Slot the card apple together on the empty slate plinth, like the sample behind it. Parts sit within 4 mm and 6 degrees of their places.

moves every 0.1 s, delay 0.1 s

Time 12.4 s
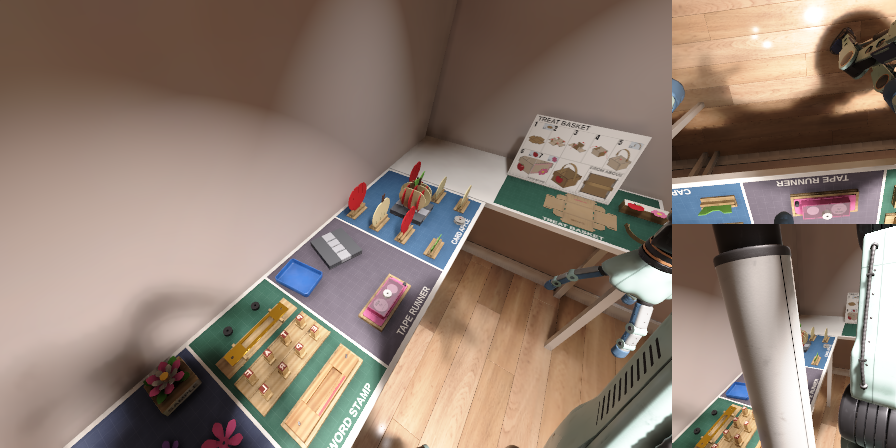C543 R628619313499600500404499472142t500418647i571541647m429541647e567514268

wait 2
B501497502
B502494504
B503492506
B504489508
B506487509
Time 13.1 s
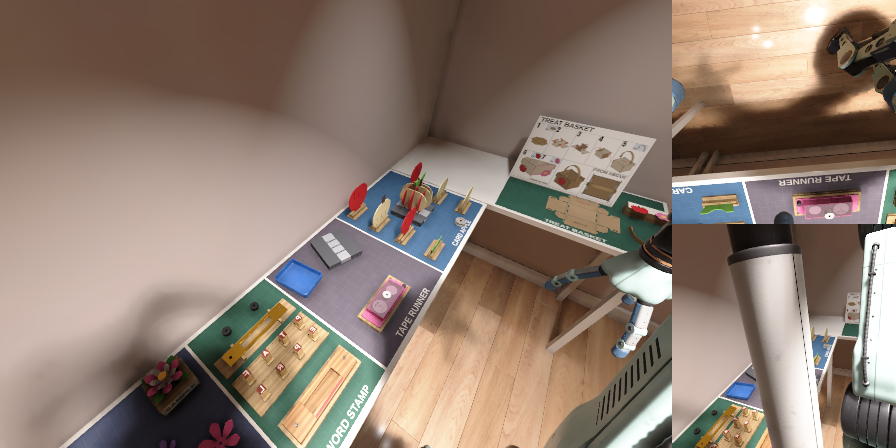C543 R628619313500600500404499472142t500418647i571541647m429541647e567514268

B507484511
B507482513
B508480515
B509477516
B510475517
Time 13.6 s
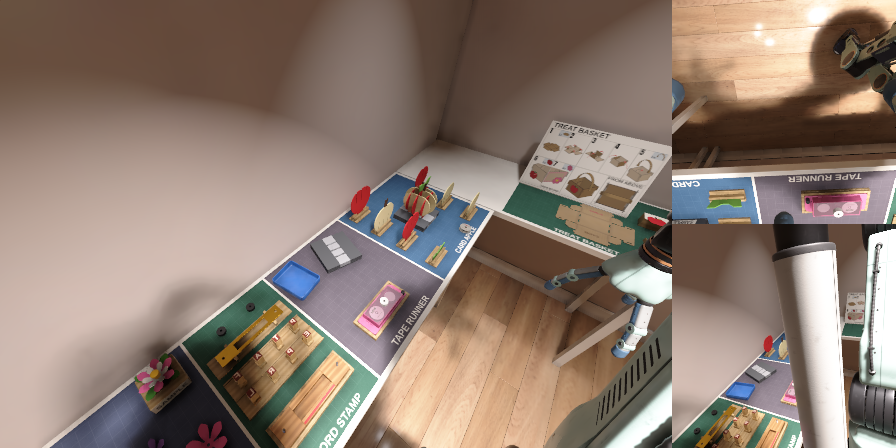C542 R628619313500600500404499472142t500418647i571541647m429541647e566514268

B511473519
B512472520
B513470522
B513468523
B514466524
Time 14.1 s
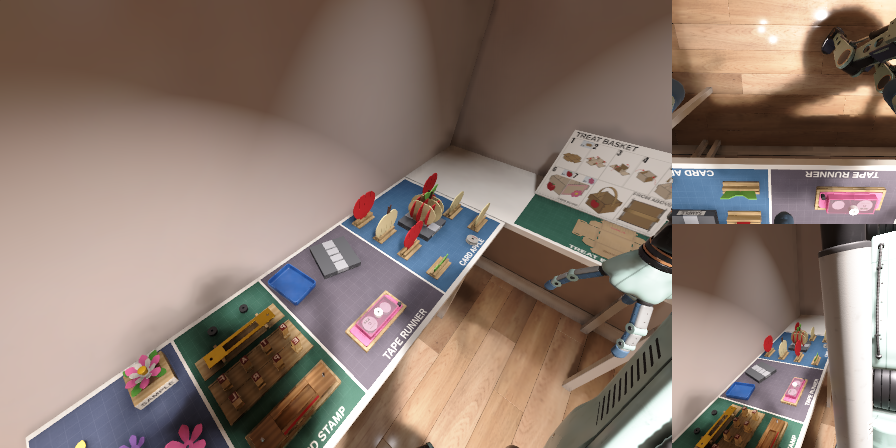C542 R628619313500600500404500472142t500418647i571541647m429541647e566513267

B514465524
B515464526
B516463527
B516462527
B516462527
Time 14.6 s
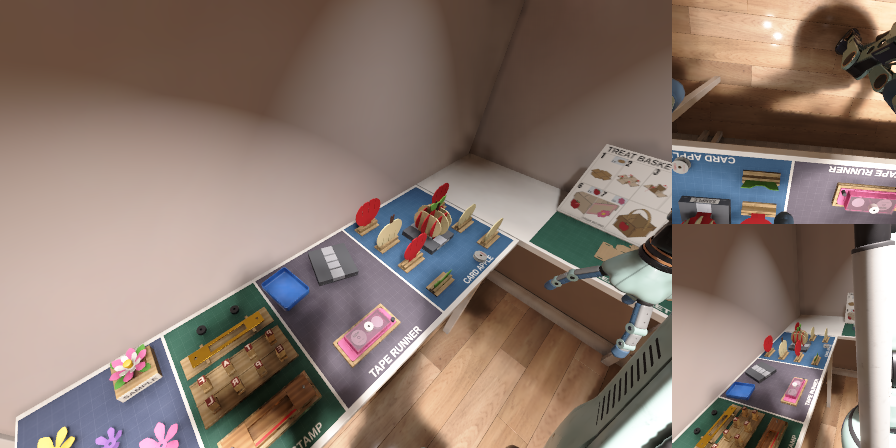C542 R628619313500600500404500472142t500418647i571541647m429541647e565514267

B516462527
B516462528
B516461528
B516461528
B516461528
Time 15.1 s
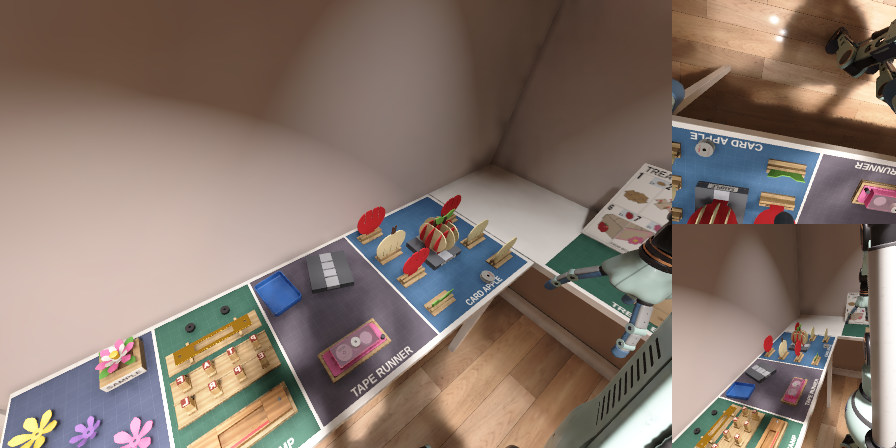C542 R628619313500600500404500472142t500418647i571541647m429541647e566513267

B516462527
B516462527
B516463526
B515463526
B514465525
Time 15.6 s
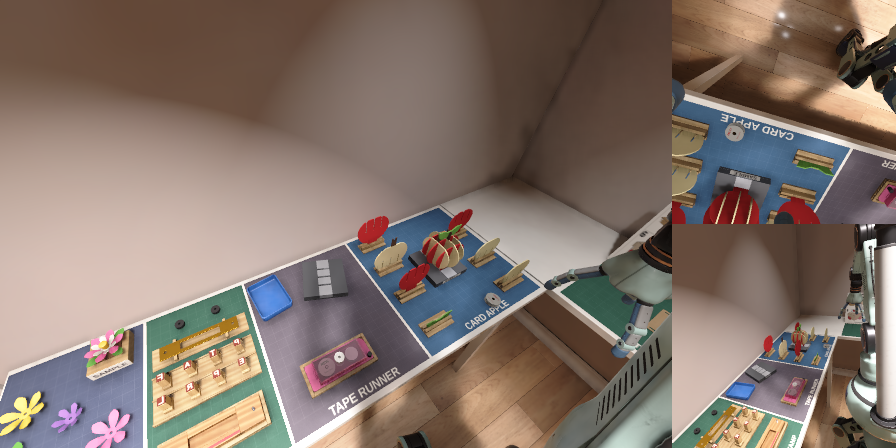C542 R628619313500600500404499472142t500418647i571541647m429541647e565514267

B514467524
B514468523
B513469522
B512471521
B511473519
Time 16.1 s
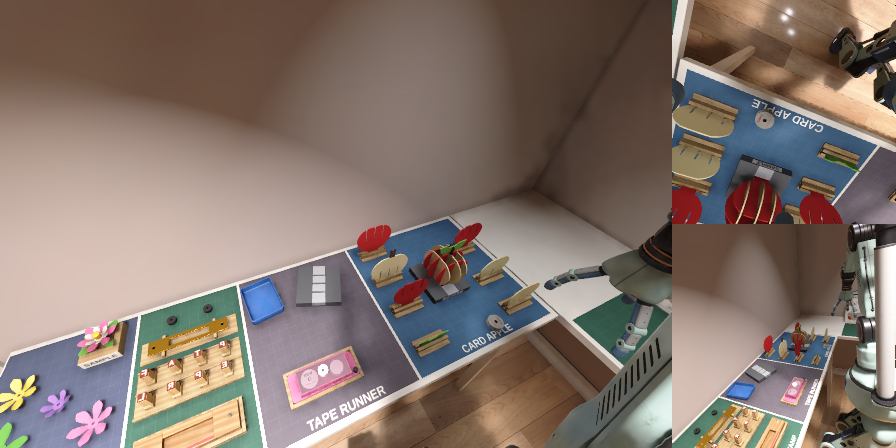C543 R628619313500600500404499472142t500418647i571541647m429541647e566514267

B510475517
B509477516
B508480515
B507482513
B507484511
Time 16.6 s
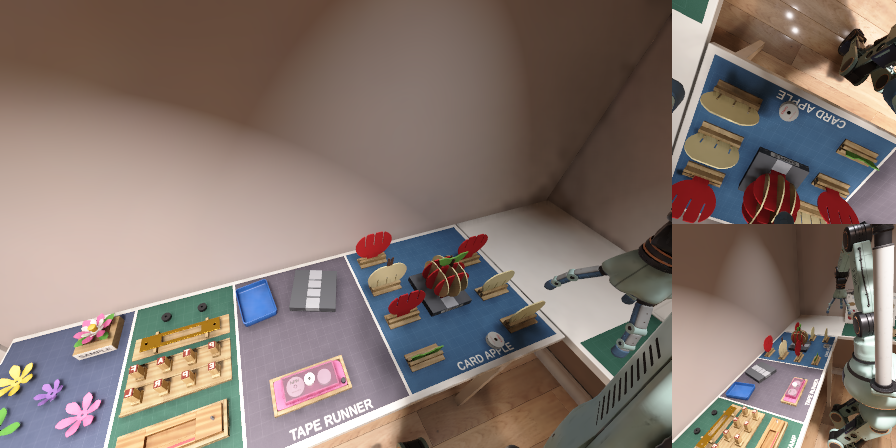C543 R628619313499600500404499472142t500418647i571541647m429541647e566514267

B506486510
B504489508
B503492506
B502494504
hold
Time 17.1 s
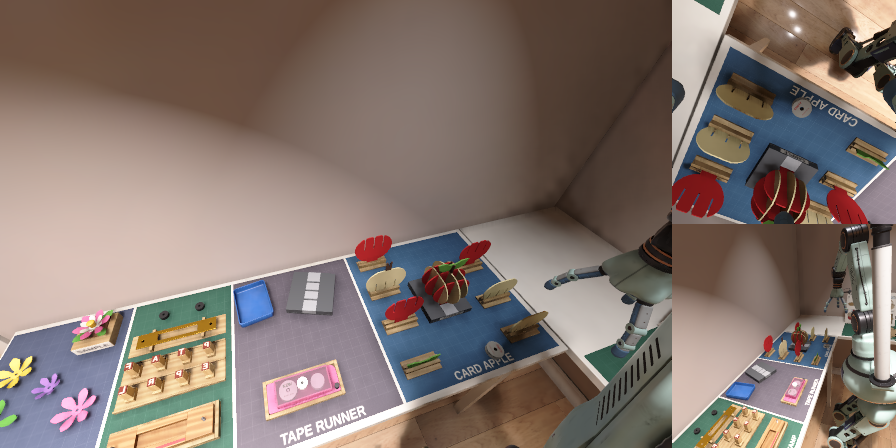C543 R628619313499600500404499472142t500418647i571541647m429541647e567514268

hold
hold
hold
hold
hold
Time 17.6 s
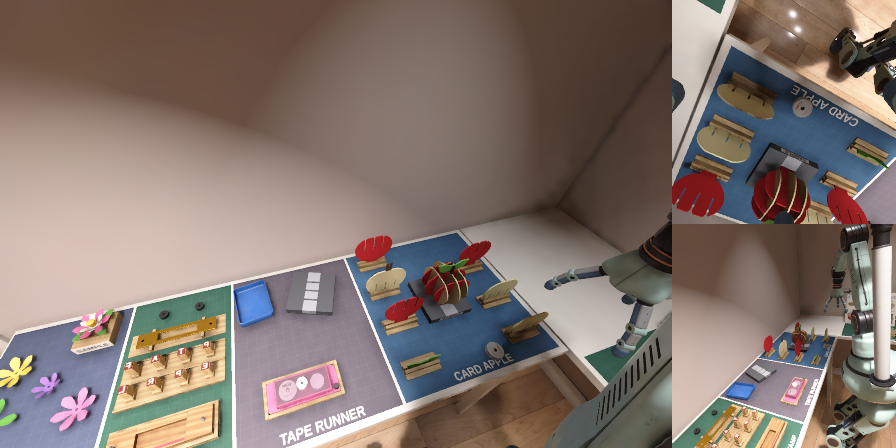C543 R628619313500600500404499472142t500418647i571541647m429541647e567514268

R500502500
R500509499e499509500
R500517499e498519500
R500523498e498525500
R501523499500500500500e499524501
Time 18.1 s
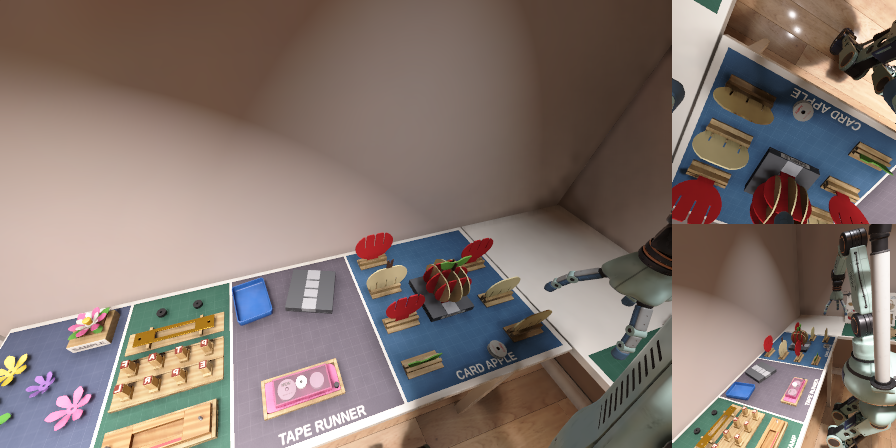C543 R628620312499600499404499473142t500418647i571541647m429541647e567512268

R500522502e500522501
R499519502e499521500
R500511501e497517498
hold
hold
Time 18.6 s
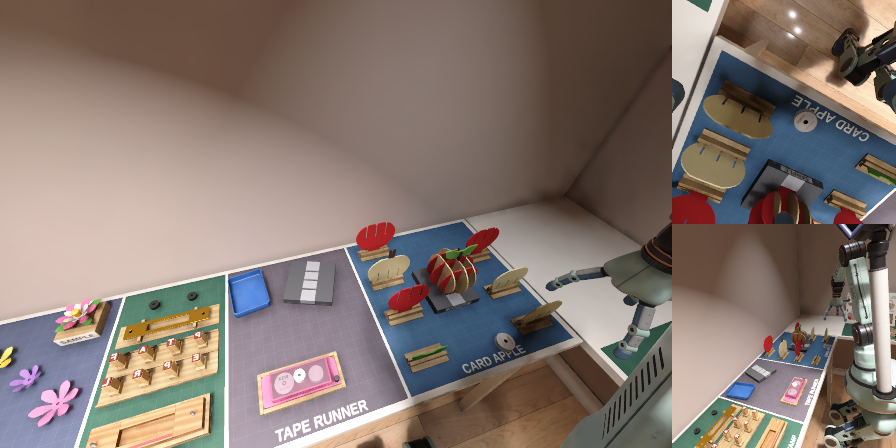C542 R629618312500600499404499473142t500418647i571541647m429541647e566514268

hold
hold
hold
R498501508500505500500t500511500i491495500m509495500
R496503518500510500500t500512500i490494500m510494500
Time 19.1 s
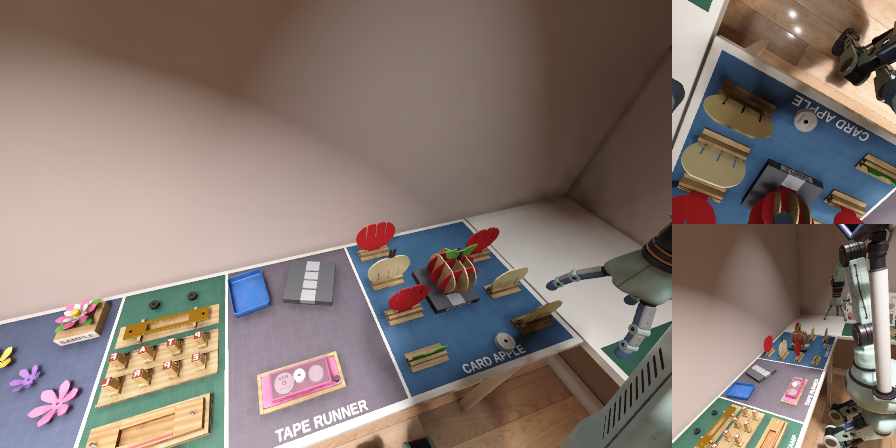C542 R628619313500600499404499473142t500418647i571541647m429541647e566514268

R495505526500514500500t500511500i490495500m510495500
R495505530501517500500t500507499i491495499m509495499
R494505532501518500500t500506500i491495500m509495500
R494505533501519500500t500505500i491494500m509494500
R494505532500519500500t500506500i490494500m510494500
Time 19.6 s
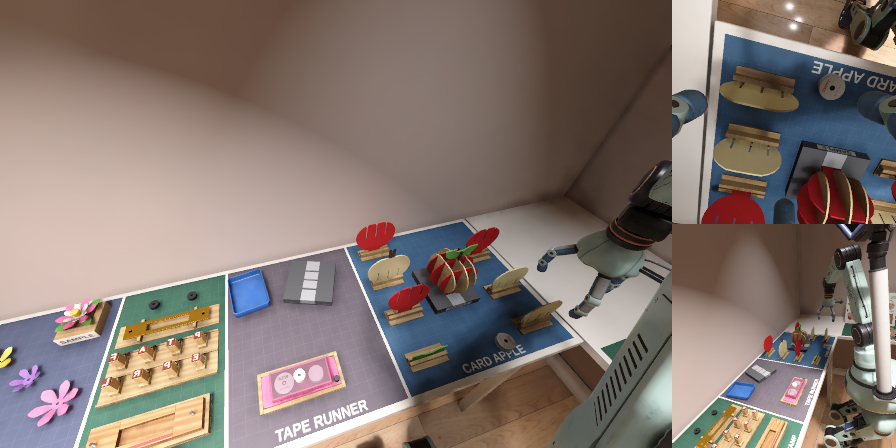C543 R625621328500600499400500503112t500434647i554532647m446532647e569517274

R494505532500518500500t500507500i490494500m510494500
R494505532501518500500t500508500i490494500m510494500
R494505533501519500500t500508500i490494500m510494500
R494505532501519500500t500508500i490494500m510494500
R494505532501518500500t500508500i489494500m511494500
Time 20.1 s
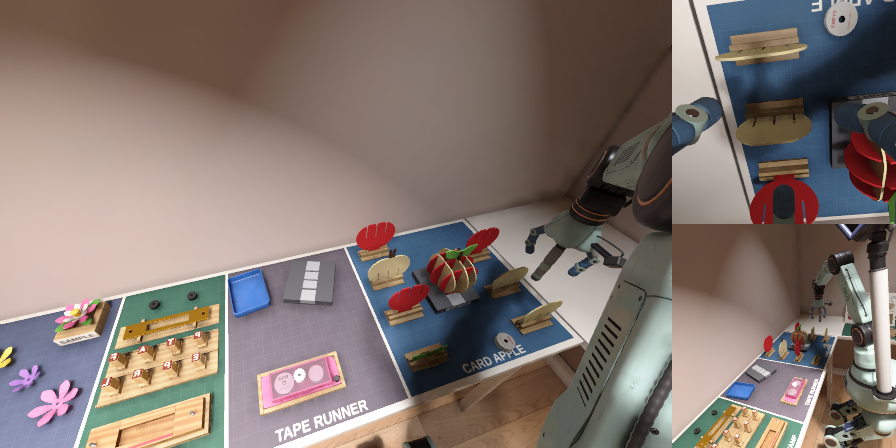C543 R622624346500600499408500538082t500445647i540523647m460523647e572523284

R494505532501518501500t500508500i489494500m511494500
R494505533501519501500t500511500i489494500m511494500
R495505532500519500500t500512500i489494500m511494500
R494505532500518500500t500512500i489494500m511494500
R494505532501518500500t500512500i490494500m510494500
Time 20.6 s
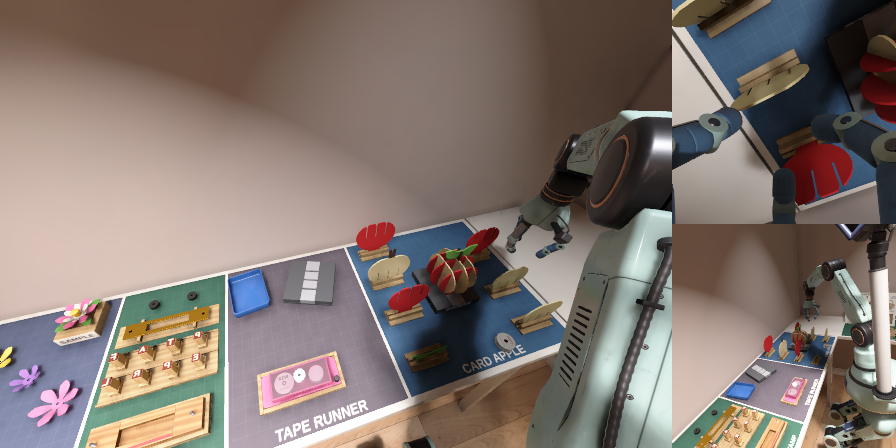C543 R619626364500600499427500568049t500460647i525514647m475514647e575532294

R494505532501519500500t500513500i495497500m505497500
R494505532500518500500t500513500i496498500m504498500
R495505532500518500500t500507500i498499499m502499499
R494505532501519500500t500506497i490494495m510494495
R494505531501518500500t500504500i499499500m501499500
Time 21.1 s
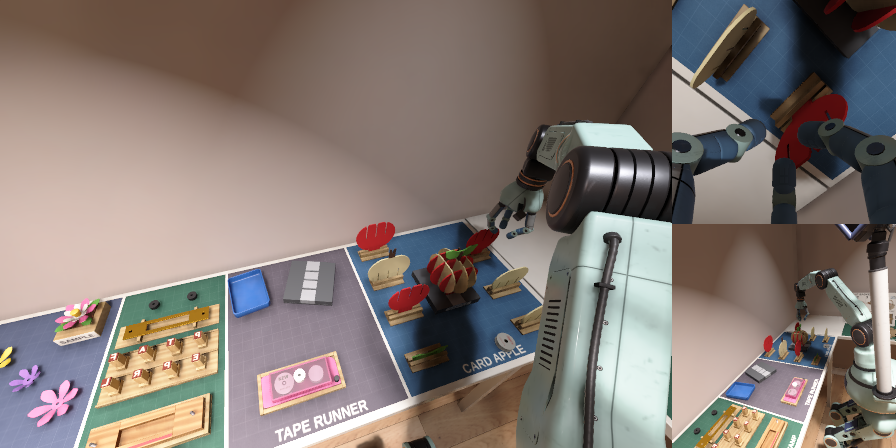C543 R616629382500600499455500589025t500477647i517510647m483510647e577544305

R495507524501514500500t500506498i494497497m506497497
R497508516501509500500t500509497i491495495m509495495
R499505508501504500500t500500501i503502501m497502501
hold
R500500500500500500500
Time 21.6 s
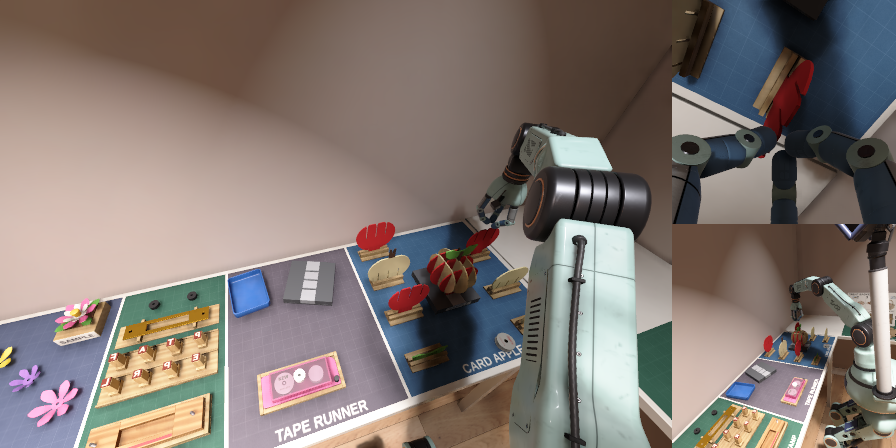C543 R614632391500600500472500596010t500484645i510506644m490506644e578554313

hold
Ri502501501m498501501
R500502501
R501510502
R501518503t500506500i496497500m504497500
R501522502
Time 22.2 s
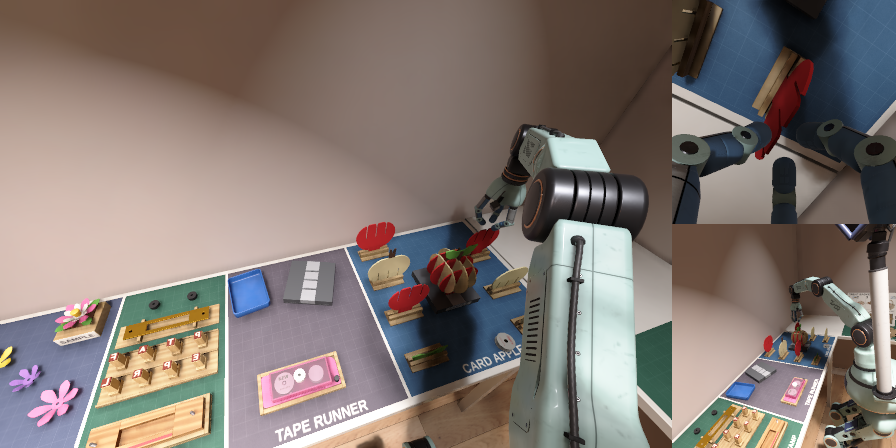C542 R614634392500600500472500596022t500481647i516510647m484510647e579555313

R500521500t500506500i496497500m505497500
R500512500t500506500i495497500m505497500
Rt500505500i495498500m505498500
Rt500506500i495498500m505497500
Rt500500499i499500499m505497499
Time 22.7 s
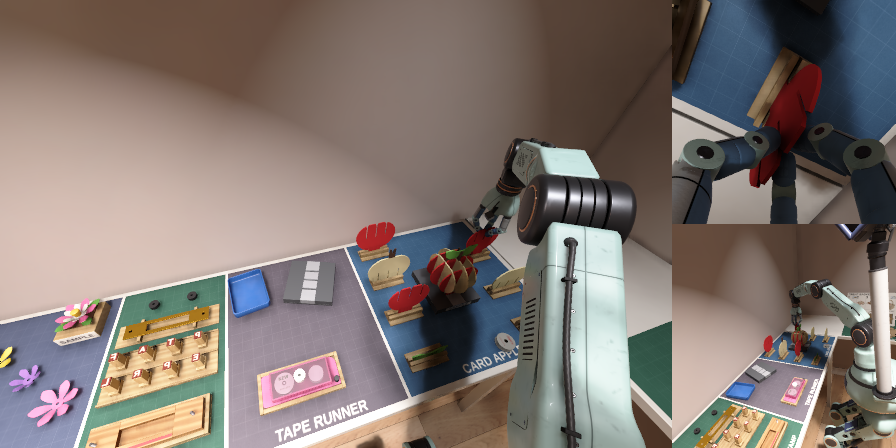C543 R614642392500600500472500596008t500489647i511506647m490506647e579558315

Rm506496499
Rt500506497i495496497m505496497
Rt500512495i489493494m510493493
Rt500516492i484490490m514491489
R500499500t500516492i484490490m516490488
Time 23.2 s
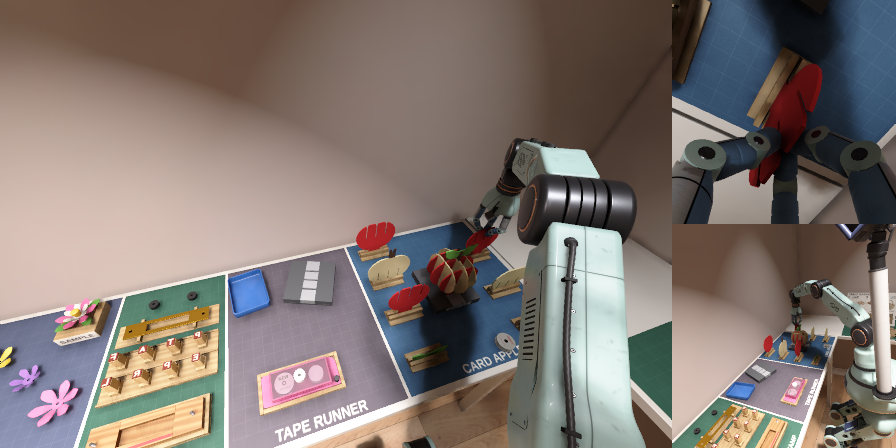C543 R614642392500600500472500596002t500490647i507505646m494505647e579558315

R500492500
R500485500m515489489
R500483500m514489489
R500484500
R500491500
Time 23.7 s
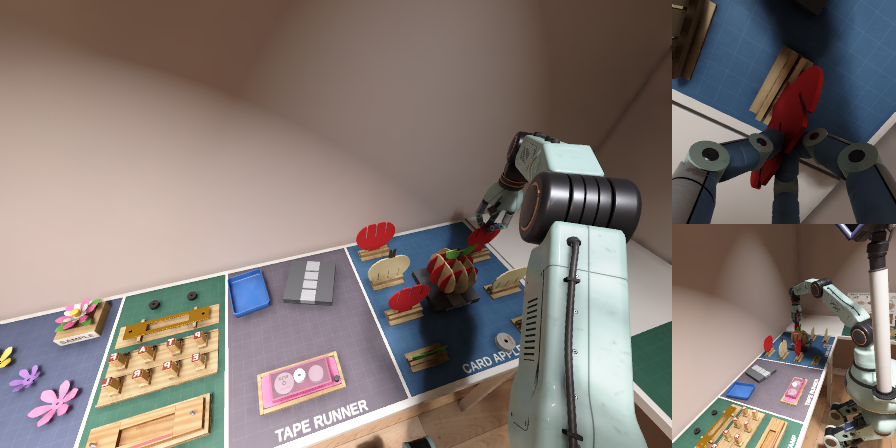C543 R614637392500600500472500596000t500492647i506505646m494505646e579557314

hold
hold
R500487500
R497474499500501500500
R482474497500502500500
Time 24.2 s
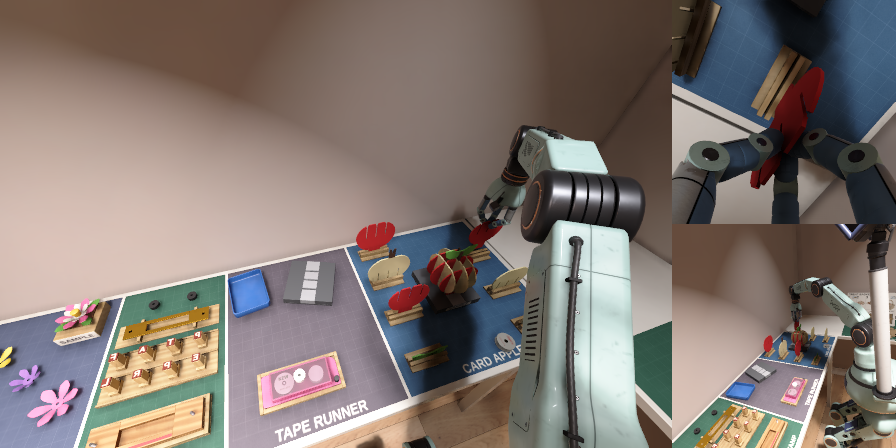C543 R614632392500600500472500596000t500492647i506505646m494505646e579556313

R466480495500503500500
R455489494500504500500
R450497493499504500500
R449501493499504500500
R449501493500504501500
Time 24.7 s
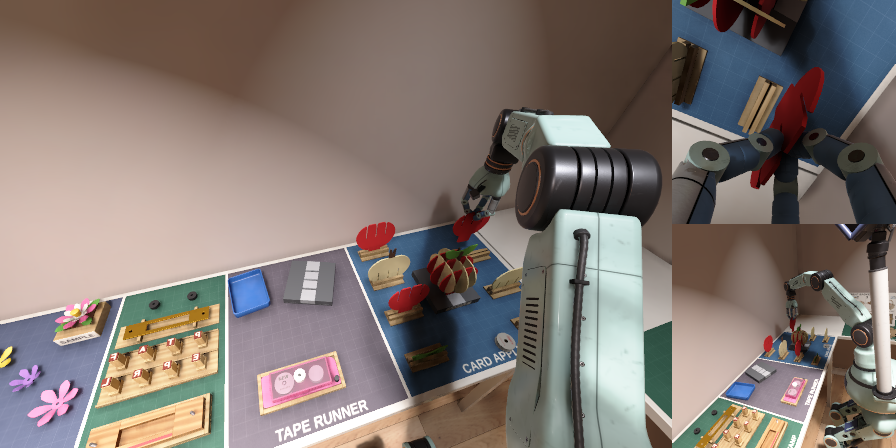C543 R596624389500600500478500598000t500492647i506505646m494505646e568544308

R448501492500503501500
R449501492499503501500
R449501493499504501500
R449501493500504500500
R450500493500503500500
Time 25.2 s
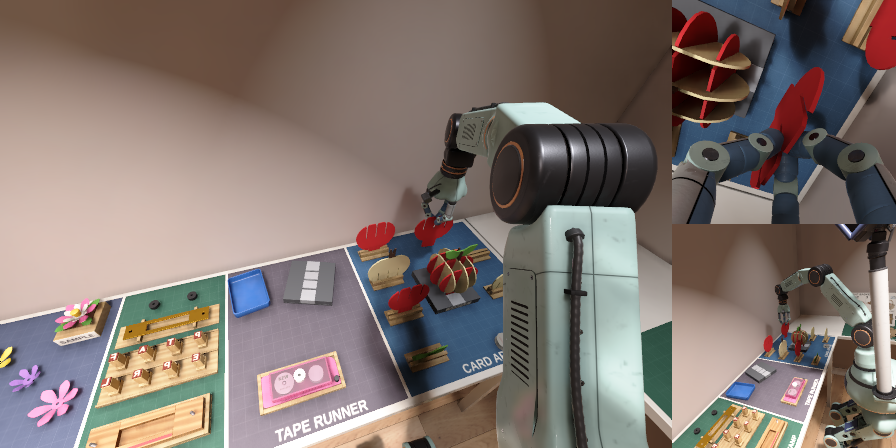C543 R567624385500600499485501599000t500492647i506505646m494505646e555536303

R449500493499503501500
R449501493499504501500
R449501493500504501500
R449501493500504501500
R449501493500504501500
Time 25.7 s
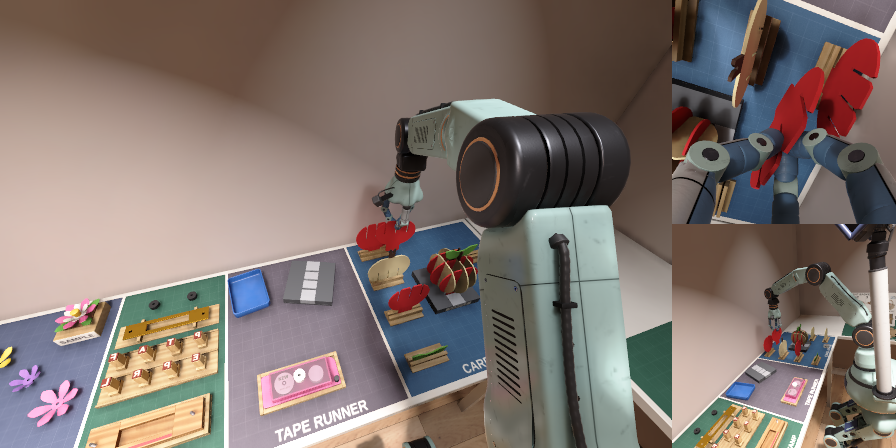C543 R539625381500600499492501600000t500492647i506505646m494505646e544532300

R448501493499503501500
R449500492499503500500
R449500493500504500500
R449501493500504501500
R449501493500503501500
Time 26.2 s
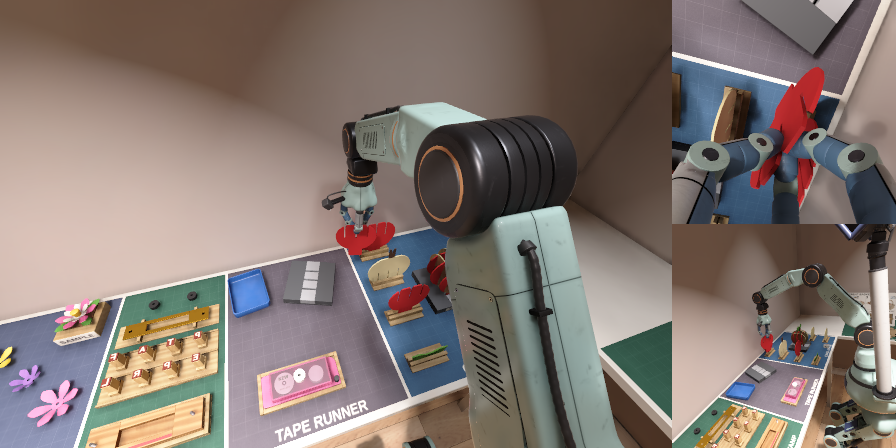C543 R511625377500600498499502600000t500492647i506505645m494505646e533533299

R449501493500503501500
R450502493499504501500
R454506493499504501500
R471514496
R489520499500501500500
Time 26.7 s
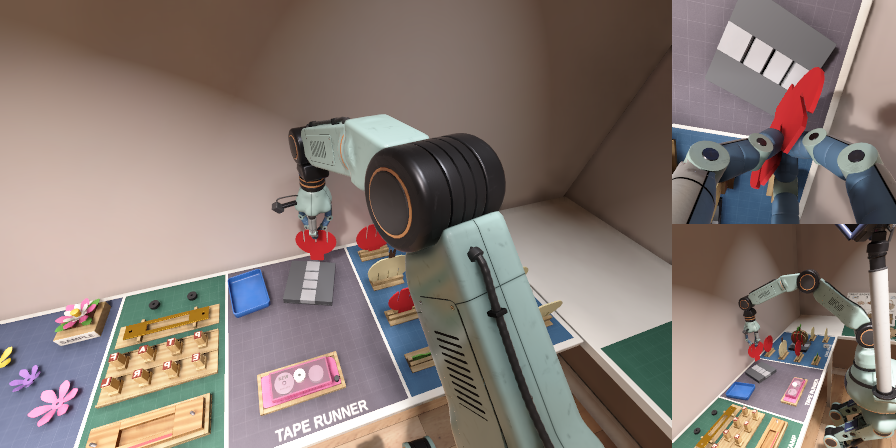C543 R483626373499600498506502600000t500492647i506505645m494505646e522539300

R499515500
hold
hold
hold
R501504499500500501500
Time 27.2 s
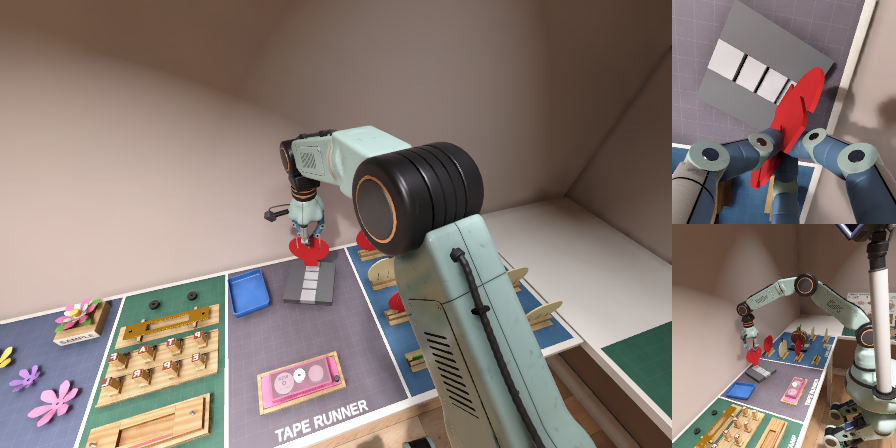C543 R481632373499600498507502600000t500492647i506505645m494505646e520541301

R501507499
R502508499
R502508499
R501509499
R500510500
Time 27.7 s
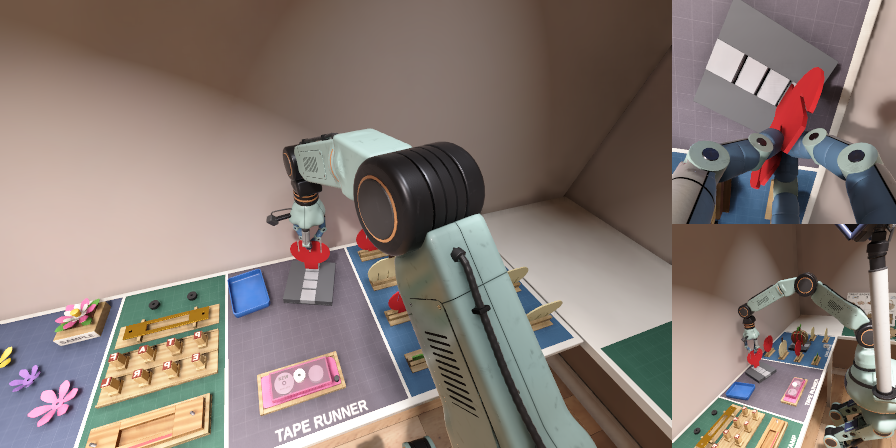C543 R482635372499600498507503600000t500492647i506505645m494505646e520541302

R500510500
R500509500
R500509500
R500508500
R500505500
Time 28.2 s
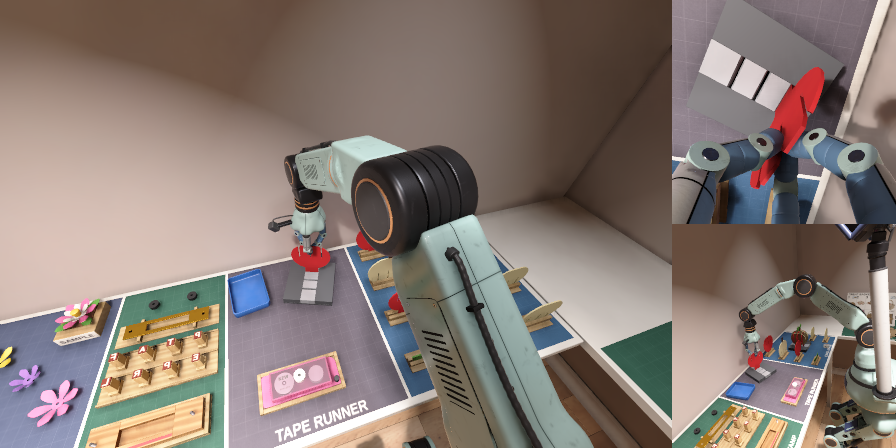C543 R482641372499600497507503600000t500492647i506505645m494505646e520543303

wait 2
Rt500507496i493495495m508495495
Rt500501500i499500500m501500500
Rt500498500i502501500m498501500
Rt500496500i503502500m496502500
Rt500490499i508504500m492504499
Rt500489499i508503501m492503500
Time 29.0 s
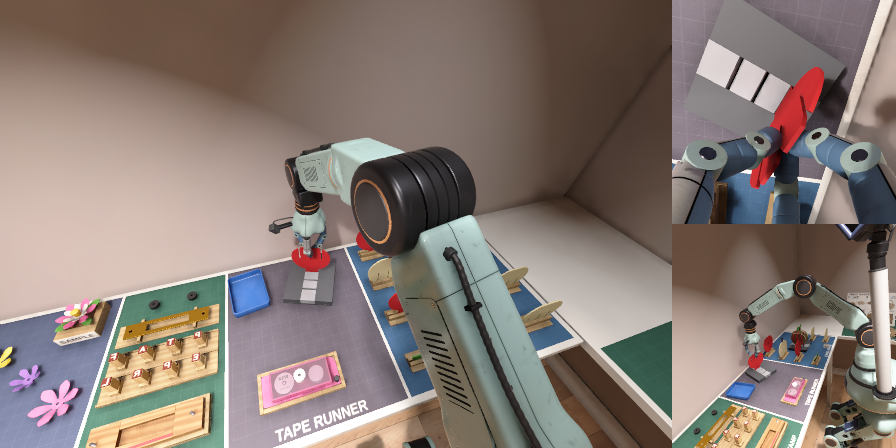C543 R482642372498600498507503600005t500489647i507507646m492507647e519543303

Rt500493500i507502501
Rt500498500m496501501
Rt500501500i502500500
hold
Rt500501500
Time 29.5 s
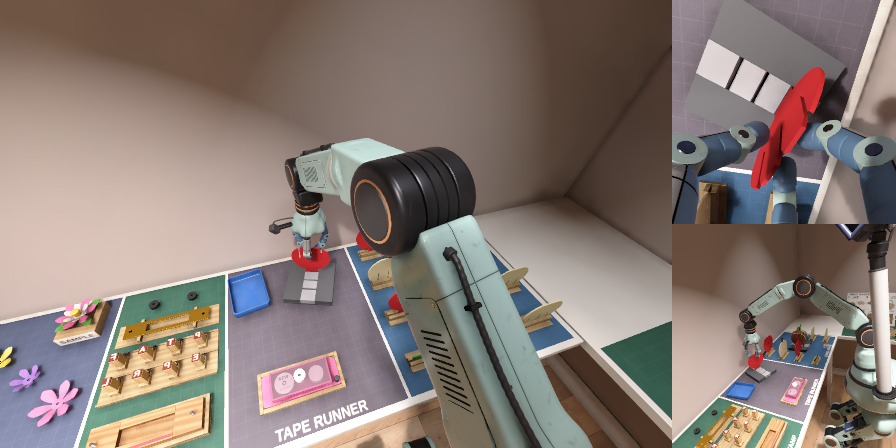C543 R482642372499600498507503600022t500480647i516509647m484510647e519543303

hold
hold
hold
R500497500
R500486500500499500500
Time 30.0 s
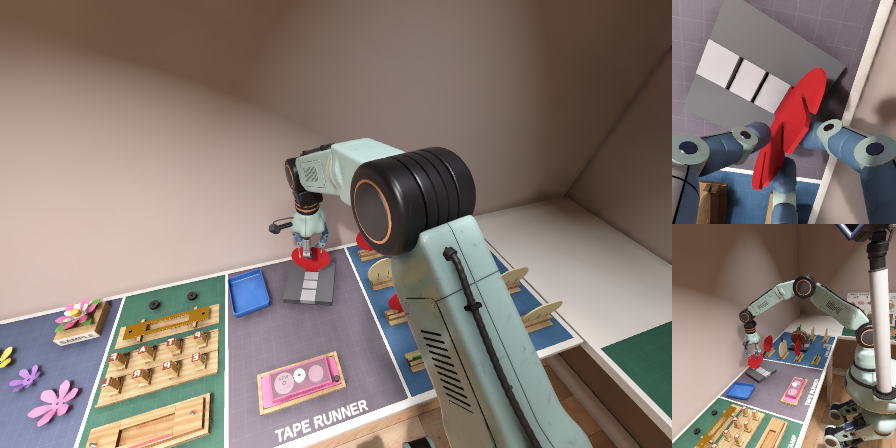C543 R482642372498600498507503600022t500481647i516509646m484510647e519543303

R502474500
R516473498500496500500
R533479495500493500500
R545487494501492500500
R551495496501492499500
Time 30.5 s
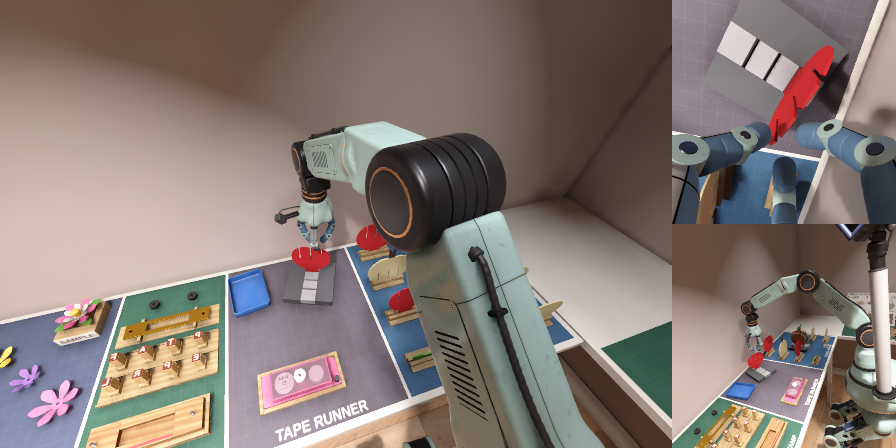C543 R489631371498600498501502600022t500481647i516509646m484510647e524537299

R552499503500492499500
R551499511500492499500
R546499523501491499500
R540499534501491499500
R534499541500492499500
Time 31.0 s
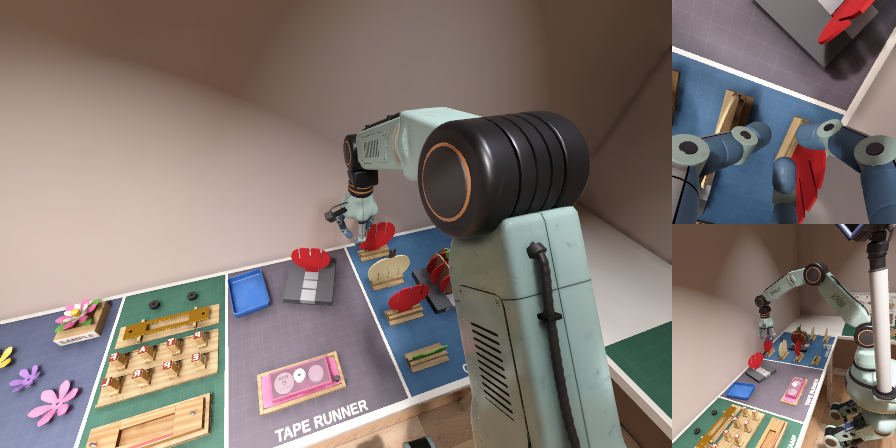C542 R516629376499600499485500599022t500481647i516509646m484510647e535532298

R529500542501492499500
R521502534501494499500
R514504523501496500500
R507504512
hold
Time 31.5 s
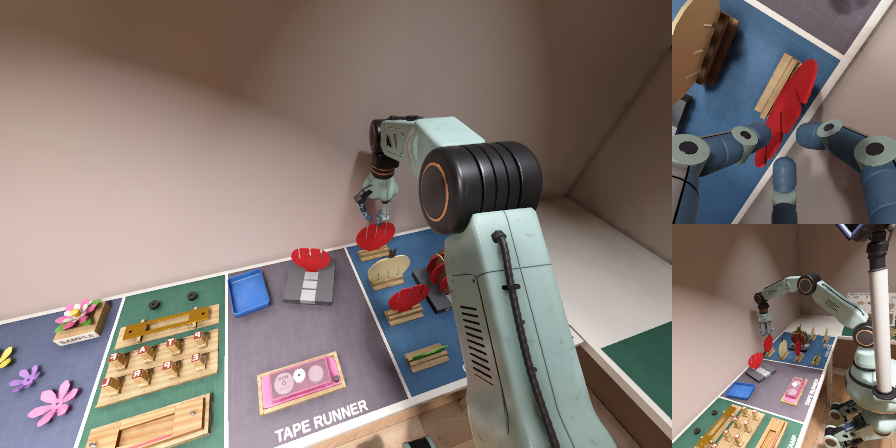C543 R530630394499600500472500596022t500481647i516509646m484510647e540545311

hold
hold
hold
R501509501
R502518502t500505500i496498500m505497500
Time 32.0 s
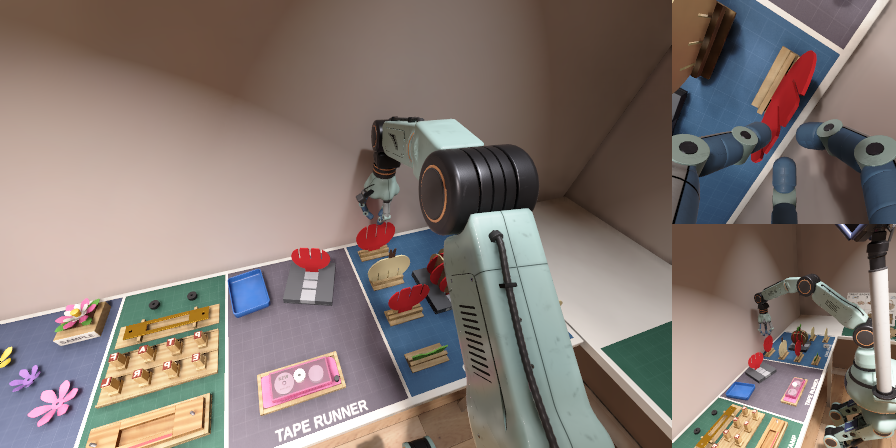C543 R531631395499600500472500596022t500481647i516509646m484510647e540546311

R501522502
R500520500t500505500i496498500m505497500
R500512500t500505500i496497500m505497500
Rt500505500i496497500m505497500
R500500500t500505500i496497500m505497500
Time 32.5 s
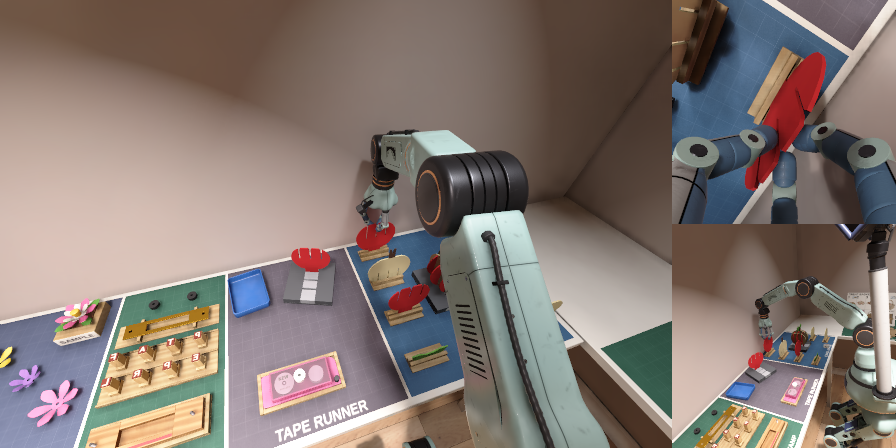C543 R531640396499600500472500596011t500487647i512507647m489507647e540549314

Rt500501500i495497500m505496499
Rt500503498i497498498m504497497
Rt500508495i491495494m509494493
Rt500514493i487492491m514491490
Rt500513493i486491490m515490489
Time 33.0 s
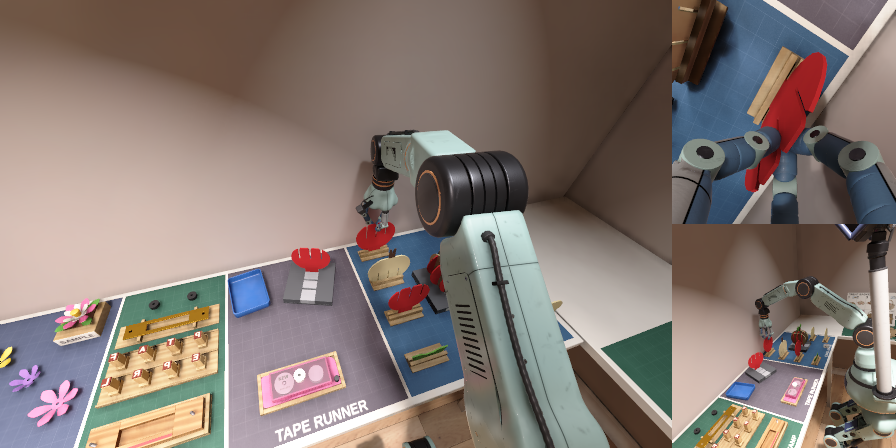C543 R531640396499600500472500596003t500489647i508505646m494505646e540549314

R500498500
R500492500
R500486500m514490490
R500483500
R500484500
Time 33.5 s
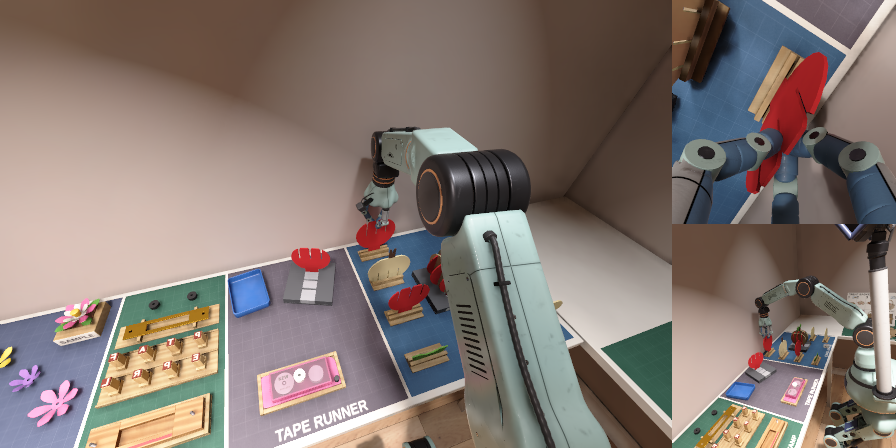C543 R531637396499600500472499596000t500491646i506505645m495505646e540548313

R500490500
hold
hold
hold
R499489497500501499500
